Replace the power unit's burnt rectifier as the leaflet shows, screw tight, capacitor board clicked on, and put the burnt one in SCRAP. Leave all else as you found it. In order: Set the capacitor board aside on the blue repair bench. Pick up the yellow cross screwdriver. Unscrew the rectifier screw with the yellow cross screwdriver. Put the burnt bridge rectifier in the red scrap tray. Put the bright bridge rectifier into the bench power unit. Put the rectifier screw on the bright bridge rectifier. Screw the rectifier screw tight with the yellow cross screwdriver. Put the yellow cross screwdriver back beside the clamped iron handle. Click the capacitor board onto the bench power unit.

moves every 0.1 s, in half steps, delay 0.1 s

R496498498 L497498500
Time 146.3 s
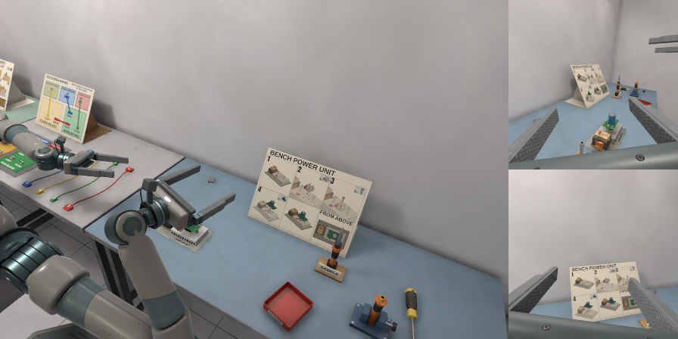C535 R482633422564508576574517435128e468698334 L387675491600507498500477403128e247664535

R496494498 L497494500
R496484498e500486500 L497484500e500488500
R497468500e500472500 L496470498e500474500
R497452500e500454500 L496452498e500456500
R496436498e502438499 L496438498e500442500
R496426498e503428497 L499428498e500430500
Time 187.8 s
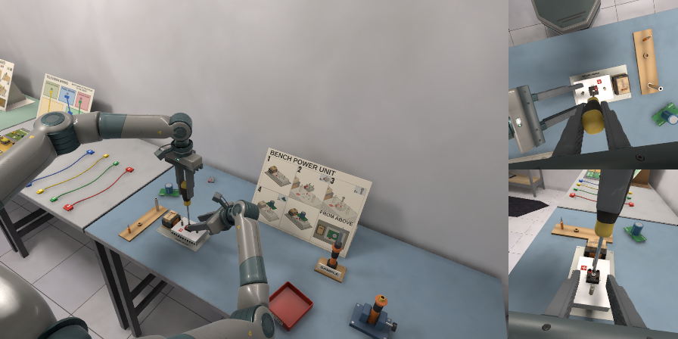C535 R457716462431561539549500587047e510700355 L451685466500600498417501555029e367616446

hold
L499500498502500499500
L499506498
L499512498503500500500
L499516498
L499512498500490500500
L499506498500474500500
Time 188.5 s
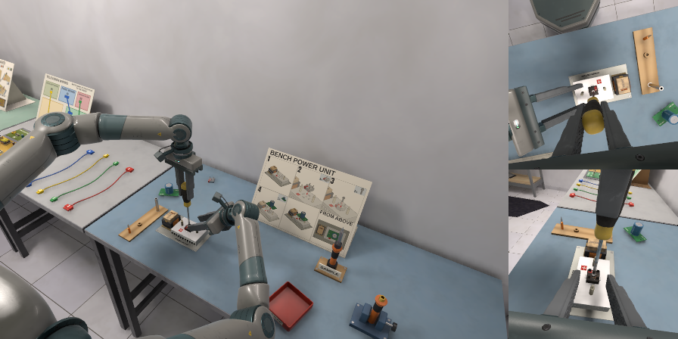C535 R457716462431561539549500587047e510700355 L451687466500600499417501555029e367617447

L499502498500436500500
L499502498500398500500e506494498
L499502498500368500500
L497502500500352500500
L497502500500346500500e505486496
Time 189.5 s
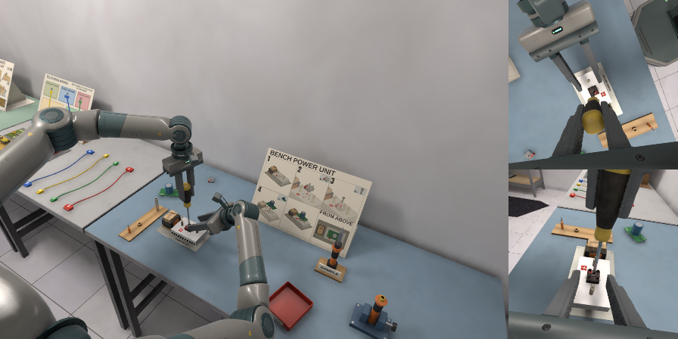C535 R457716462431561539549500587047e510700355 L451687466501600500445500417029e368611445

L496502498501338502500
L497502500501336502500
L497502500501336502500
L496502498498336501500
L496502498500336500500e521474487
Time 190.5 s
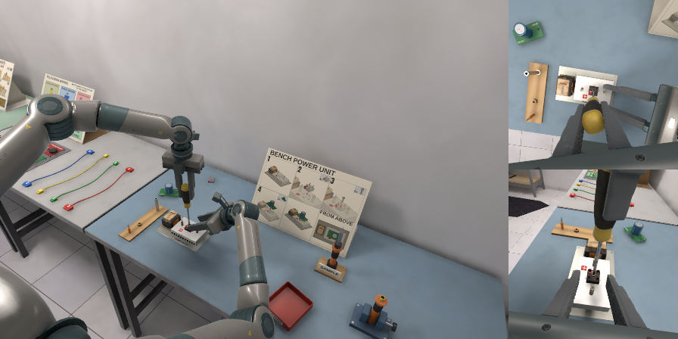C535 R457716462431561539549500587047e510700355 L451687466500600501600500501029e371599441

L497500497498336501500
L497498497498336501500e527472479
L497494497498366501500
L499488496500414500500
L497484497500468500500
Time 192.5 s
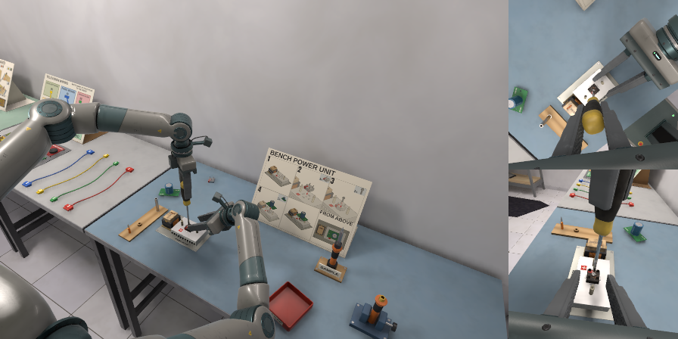C535 R457716462431561539549500587047e510700355 L451684466500600501526501404029e368607444

L499498498500660500500
L499498498500660500500
L499498498500660500500
L499498498500662500500e504526505
L497498497500662500500
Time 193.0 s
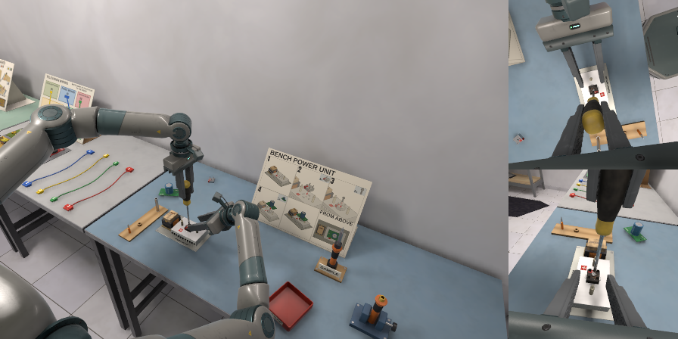C535 R457716462431561539549500587047e510699355 L451684466501600500436501424029e367611445

L497498497500662500500
L497498497500660500500
L499498498500660500500
L499498498500630500500
L499498498500586500500
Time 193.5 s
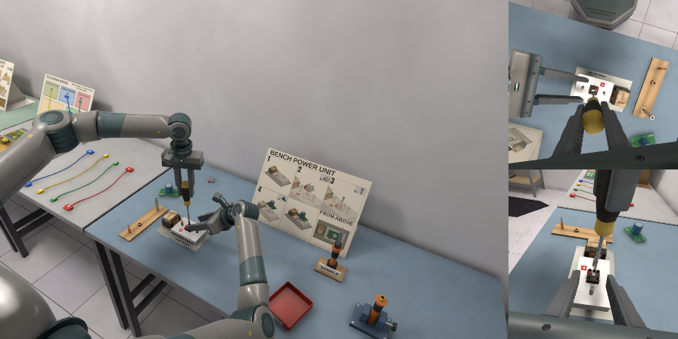C535 R457716462431561539549500587047e510700355 L451684466501600499405501531029e367616446

L497498497501542502500
hold
hold
L499496498500502500500
L499498498
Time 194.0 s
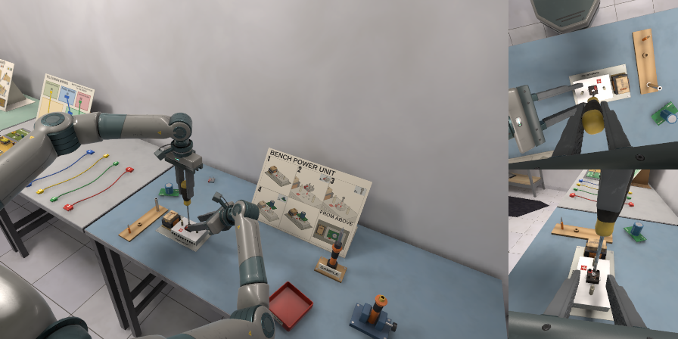C535 R457716462431561539549500587047e510700355 L451684466500600499416500555029e367616446

hold
hold
L497500497
L499504496
L499510496e504504499
L497518497
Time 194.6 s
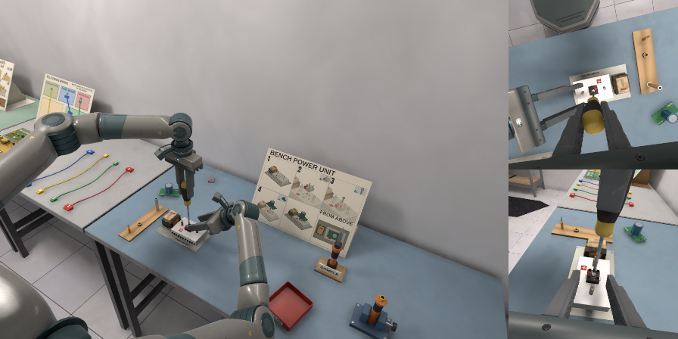C535 R457716462431561539549500587047e510700355 L451685466500600499417500555029e367617447

L497516497500494500500
L497510497500484500500
L499504498500454500500
L499504498500412500500
L499504498500378500500
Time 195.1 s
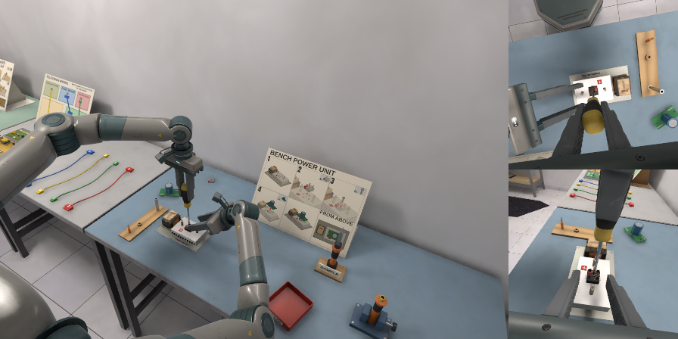C535 R457716462431561539549500587047e510700355 L451687466500600500410500544029e367616447

L499504498500356500500
L499504498500348500500e506486495
L497504500500342500500
L497504500500338500500
L497504500500336500500
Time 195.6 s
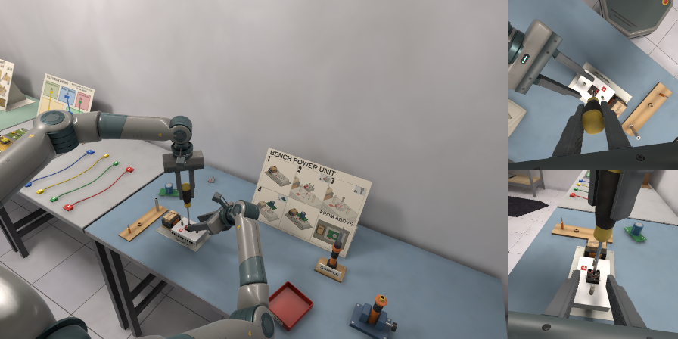C535 R457716462431561539549500587047e510700355 L451687466501600500412500453029e368613446

L497504500500336500500
L497504500500336500500e510482494
L497504500500336500500
L497504500501336502500
L497504500500336503500
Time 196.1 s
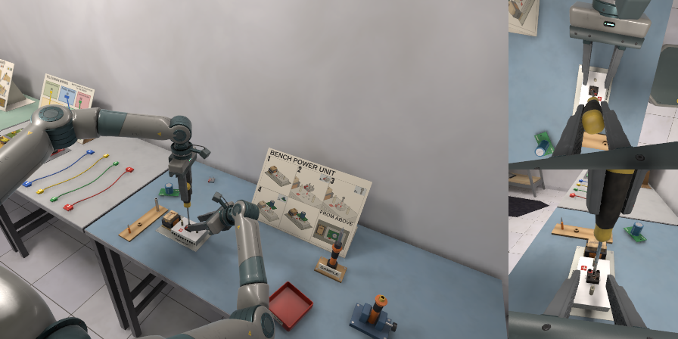C535 R457716462431561539549500587047e510700355 L451687466501600500490500400029e368610445

L496504498500336503500
L496504498500336500500e516474488
L495504497501336502500
L495504497501336502500
L496504498498334501500
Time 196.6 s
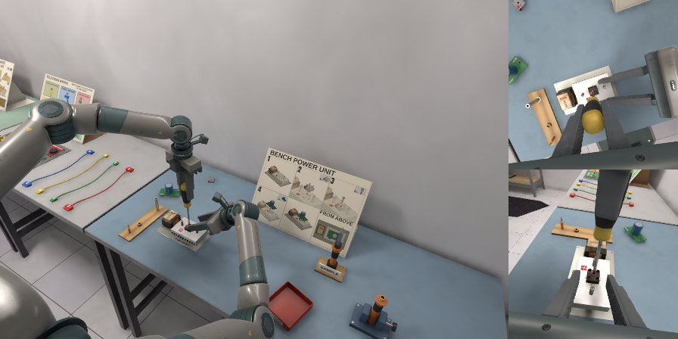C535 R457716462431561539549500587047e510700355 L451687466501600500584500445029e369604443

L496504498498334501500
L497504497498334501500
L496502495500336503500
L498500494500336503500
L499496496498358501500
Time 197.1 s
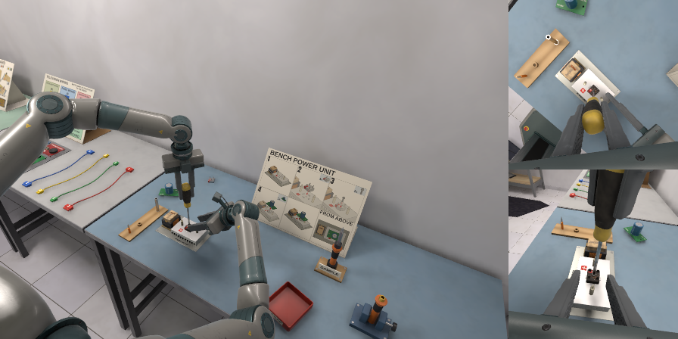C535 R457716462431561539549500587047e510700355 L451687466500600500587500549029e371599440

L497490497498404501500e518480484
L497486497500456500500
L497482497500502500500
L497482497500544500500
L499488498500588500500
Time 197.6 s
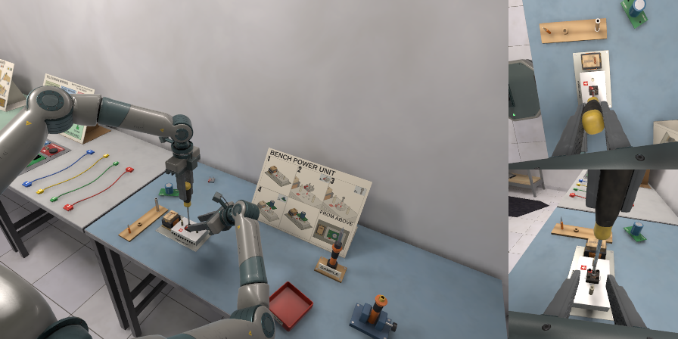C535 R457716462431561539549500587047e510700355 L451685466500600500546501589029e373594438

L497494500500624500500
L497498500500646500500
L497498500500656500500
L499498498502658499500
L499498498502660499500
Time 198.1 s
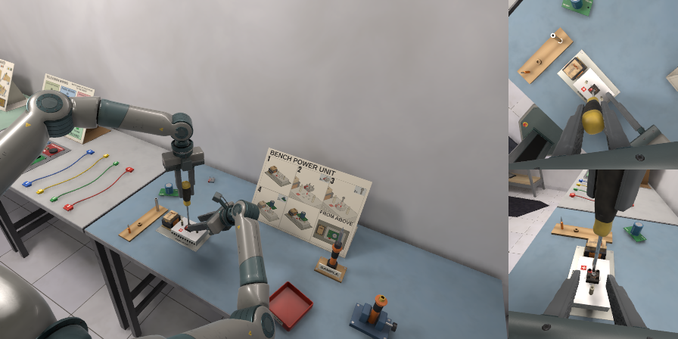C535 R457716463431561539549500587047e510700355 L451684466499600500597501524029e371600441

L499498498500660500500e495534512
L499498498500660500500
L499498498500660500500
L499498498500660500500
L499498498500662500500
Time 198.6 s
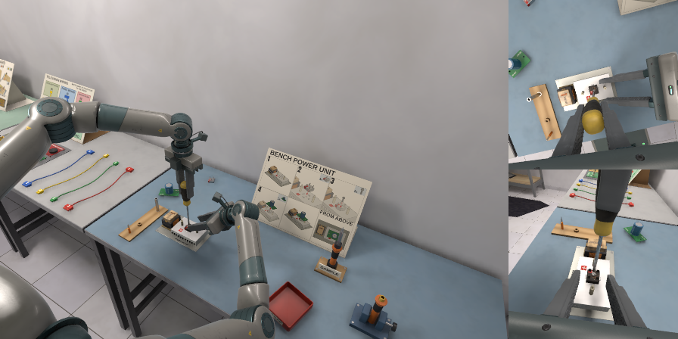C535 R457716462431561539549500587047e510700355 L451684466500600500575501434029e369604443

L499498498500662500500e501528507
L500498497500662500500
L500498497500660500500
L499498496500660500500
L497498497500660500500
